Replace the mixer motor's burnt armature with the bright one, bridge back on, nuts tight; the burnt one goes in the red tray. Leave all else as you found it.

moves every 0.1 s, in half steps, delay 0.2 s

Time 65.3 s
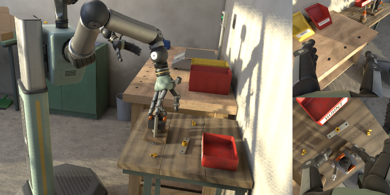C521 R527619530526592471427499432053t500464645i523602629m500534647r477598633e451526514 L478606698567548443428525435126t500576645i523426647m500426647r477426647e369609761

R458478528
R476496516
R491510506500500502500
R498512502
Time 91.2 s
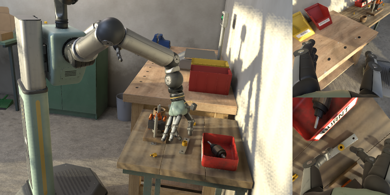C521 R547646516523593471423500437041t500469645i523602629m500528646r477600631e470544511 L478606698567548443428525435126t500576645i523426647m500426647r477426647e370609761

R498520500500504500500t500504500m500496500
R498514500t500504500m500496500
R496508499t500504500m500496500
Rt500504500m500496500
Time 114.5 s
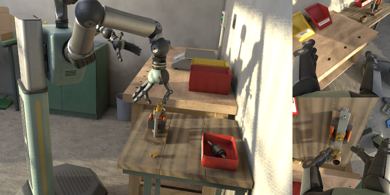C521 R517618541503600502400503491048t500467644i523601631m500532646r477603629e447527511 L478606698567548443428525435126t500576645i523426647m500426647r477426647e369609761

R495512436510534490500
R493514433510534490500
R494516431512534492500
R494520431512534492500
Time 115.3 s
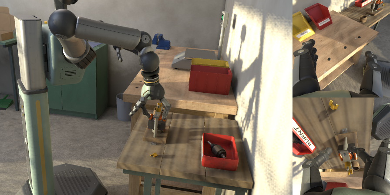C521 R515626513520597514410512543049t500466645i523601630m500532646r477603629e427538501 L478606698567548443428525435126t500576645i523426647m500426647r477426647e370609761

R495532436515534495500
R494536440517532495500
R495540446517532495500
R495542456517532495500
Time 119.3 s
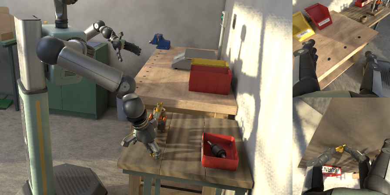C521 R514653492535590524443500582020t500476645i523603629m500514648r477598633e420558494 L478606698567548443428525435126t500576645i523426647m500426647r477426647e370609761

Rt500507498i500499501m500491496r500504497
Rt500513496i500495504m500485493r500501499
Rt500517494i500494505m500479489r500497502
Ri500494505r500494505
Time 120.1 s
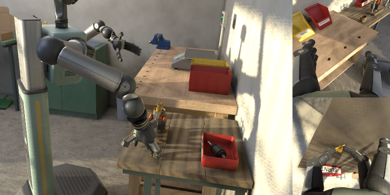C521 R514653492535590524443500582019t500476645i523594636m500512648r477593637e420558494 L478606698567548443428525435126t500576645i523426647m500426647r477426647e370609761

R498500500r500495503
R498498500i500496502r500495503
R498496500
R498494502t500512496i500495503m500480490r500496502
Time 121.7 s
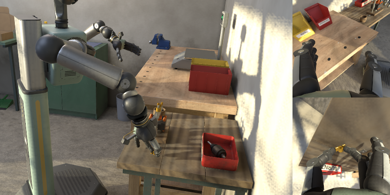C521 R514650492535590524443500582019t500476645i523580644m500513648r477582644e419557494 L478606698567548443428525435126t500576645i523426647m500426647r477426647e370609761

R498496502
R498496502
hold
R498496500
hold
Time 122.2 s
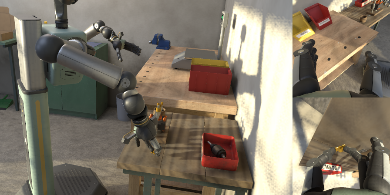C521 R514649492535591524443500582019t500476645i523580644m500513648r477582644e419557494 L478606698567548443428525435126t500576645i523426647m500426647r477426647e370609761

R498496500
R496496501
hold
R498496502
hold
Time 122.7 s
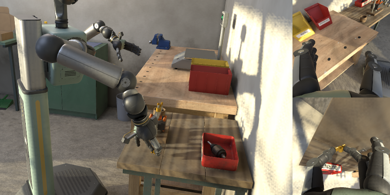C521 R514649492535591524443500582019t500476645i523580644m500513648r477582644e419556494 L478606698567548443428525435126t500576645i523426647m500426647r477426647e370609761

R498494500
hold
R498492500
R498492502
R498494502
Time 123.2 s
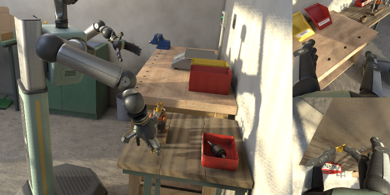C521 R514648492535591524443500582019t500476645i523580644m500513648r477582644e419556494 L478606698567548443428525435126t500576645i523426647m500426647r477426647e370609761

hold
R498496500
hold
hold
hold
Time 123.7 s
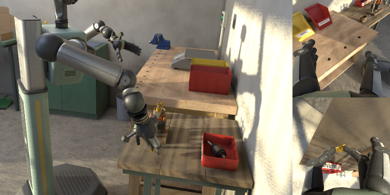C521 R514647492535591524443500582019t500476645i523580644m500513648r477582644e419556494 L478606698567548443428525435126t500576645i523426647m500426647r477426647e370609761

R502490502487492505500
R505482503474486509500e531472508
R509482504467484512500e539468510
R512484502467482512500e547470512
R514486501469482514500
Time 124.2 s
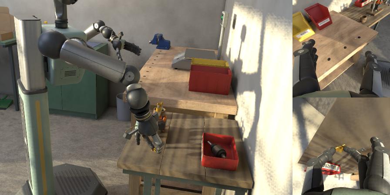C521 R515646492530594514438508578019t500476645i523580644m500513648r477582644e424551496 L478606698567548443428525435126t500576645i523426647m500426647r477426647e370609761

R518490502469482514500
R520492502471482514500
R522494502470482516500
R522494502470482516500
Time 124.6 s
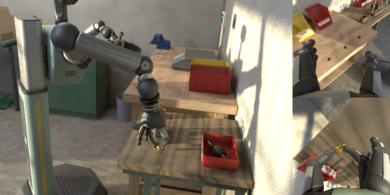C521 R519644491519598495426517565019t500476645i523580644m500513648r477582644e437545499 L478606698567548443428525435126t500576645i523426647m500426647r477426647e370609761

R522496502472482517500t500507498m500486494r500499500
R522498500472482519500m500487494e576494526
R522500500471482521500m500486494r500499500e584484540
R522502502473482521500r500499500e586482548
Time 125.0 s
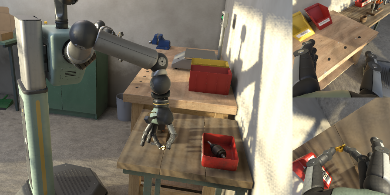C521 R524643491508597476416519551019t500476645i523580644m500513648r477581644e453544503 L478606698567548443428525435126t500576645i523426647m500426647r477426647e370609761

R522504504476484520500i500499500r500498501e581488551
R522506502476484520500t500506498m500487494e578502547
R520508502475484521500t500507498m500486494
R518510502475484523500
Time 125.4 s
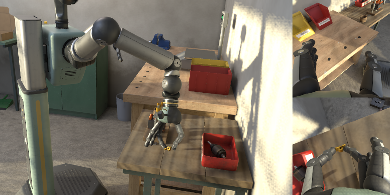C521 R529644491497591458407513536019t500476645i523579645m500513648r477579644e471542513 L478606698567548443428525435126t500576645i523426647m500426647r477426647e370609761

R516512503474484525500
R514512503476486526500t500508498i500499500m500484493e576520567
R512514502476486526500t500507498m500486494e575508585
R507516504479486524500t500506498m500487494e571508592
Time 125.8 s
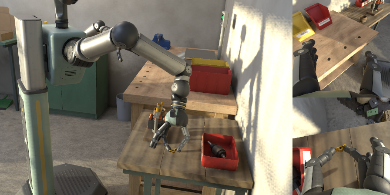C521 R533647491486580441403500523019t500477645i523579644m500513648r477578645e487547524 L478606698567548444428525435126t500576645i523426647m500426647r477426647e370609761

R503516505481488523500i500501500r500501499e563516590
R500512502489494516500i500502500e541516561
hold
R496498499500500500500
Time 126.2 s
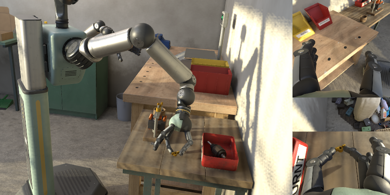C521 R535650491479567429402485515019t500476645i523579644m500513648r477579645e499550541 L478606698567548443428525435126t500576645i523426647m500426647r477426647e370609761

hold
hold
hold
R498498500
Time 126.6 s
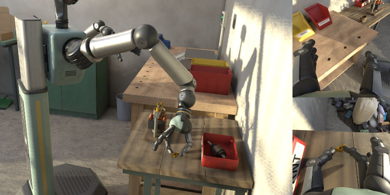C521 R535651491478566428402484515019t500476645i523580644m500513648r477579644e500550541 L478606698567548443428525435126t500576645i523426647m500426647r477426647e369609761

hold
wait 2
R498498502
R498502502
R498504500e507502514
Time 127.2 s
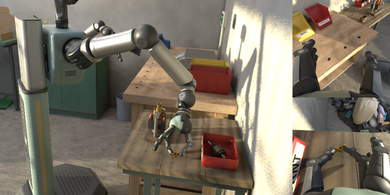C521 R535651491478566428402484515019t500476645i523580644m500513648r477579644e500550541 L478606698567548443428525435126t500576645i523426647m500426647r477426647e369609761

R498504500e508498520
R498504502e509500518
Re506502511
R498502500
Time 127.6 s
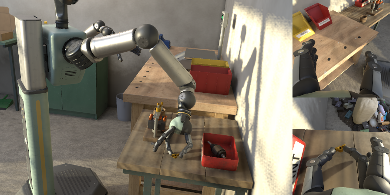C521 R535652491478566428402484515019t500476645i523580644m500513648r477579644e501550543 L478606698567548443428525435126t500576645i523426647m500426647r477426647e370609761

R498502500
hold
R498500502
R498502502
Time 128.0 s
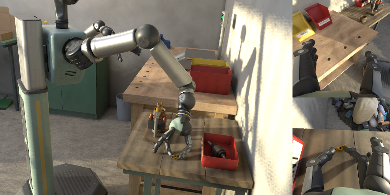C521 R535653491478566428402484515019t500476645i523580644m500513648r477579644e501550544 L478606698567548443428525435126t500576645i523426647m500426647r477426647e370609761

hold
R498498500i500500499m500485494r500501500
Rt500507498m500484493r500500501
Ri500499500r500499501
Ri500499501r500498501
hold
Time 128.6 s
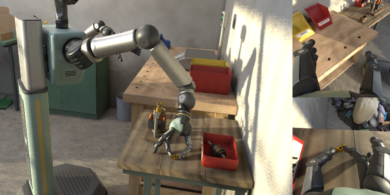C521 R535653491478566428402484515019t500477645i523579644m500513648r477580644e501550544 L478606698567548443428525435126t500576645i523426647m500426647r477426647e370609761

hold
Rt500506499i500499500m500486494
Rt500502500m500494498
Rt500499500i500501500m500501500
R496498499
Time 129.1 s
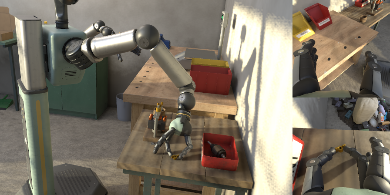C521 R535653491478566428402484515019t500476645i523578645m500513648r477578645e501550544 L478606698567548443428525435126t500576645i523426647m500426647r477426647e370609761

Rt500499500m500501500
Rt500498500m500501500
Rt500497500m500502500
Rt500492500i500505497m500507499r500506497
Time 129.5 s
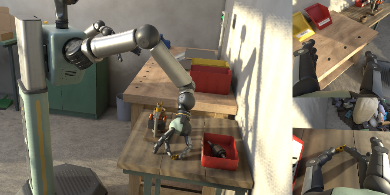C521 R535653491478566428402484515021t500476645i523580645m500515648r477578645e501550544 L478606698567548443428525435126t500576645i523426647m500426647r477426647e370609761

Rt500487500i500511493m500512499r500514492
Rt500487500i500513492m500511499r500516490
Rt500488500i500513491r500515490
Rt500490500i500512492r500512492
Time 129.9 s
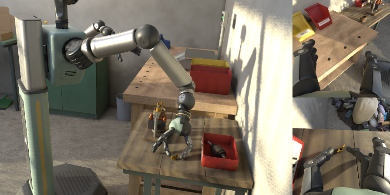C521 R534653491478566428402484515039t500468644i523588640m500524647r477589639e501550544 L478606698567548443428525435126t500576645i523426647m500426647r477426647e370609761

Ri500509493m500501500
Rt500494501i500506495r500505496
Rt500496501i500503497
Rt500497501i500502498
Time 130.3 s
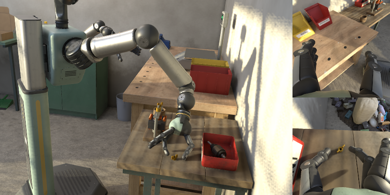C521 R534653491478566428402485515048t500462644i523600631m500527647r477601630e501550544 L478606698567548443428525435126t500576645i523426647m500426647r477426647e370609761

Rt500498501
hold
Rt500499501
Rt500499501
Rt500500501
hold
R498502500
Rt500500501
Rt500501500
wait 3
Rt500501500
